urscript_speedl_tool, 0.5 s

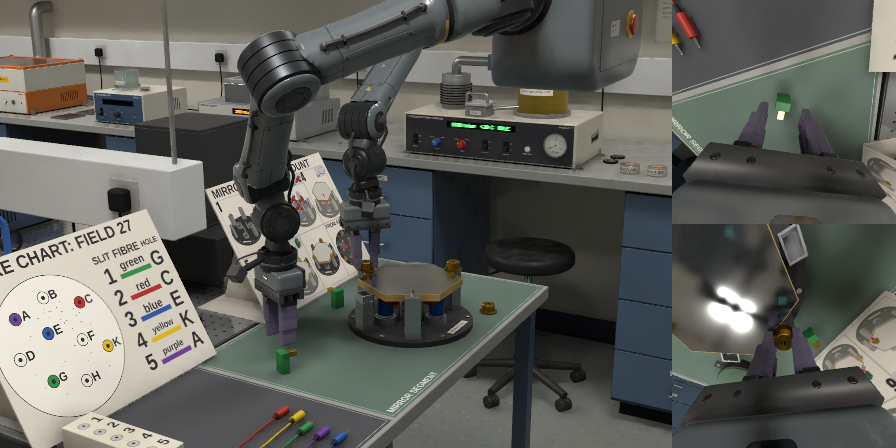R 48 580 1751, 0 100 0, -98 0 -22, 25. L -110 619 1478, 0 100 0, -52 0 86, 44. Base. Camera 695, -1 27 96, 100 2 0

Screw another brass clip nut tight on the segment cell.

speedl(in_tool([0.000, 0.000, 0.000, 0.01, 0.01, 1.51]), a=5) # right
rq_move(252) # right
speedl(in_tool([0.000, 0.000, 0.000, 0.00, 0.00, 0.00]), a=5) # left
rq_move(136) # left
set_base([0.000, 0.000, 0.000])
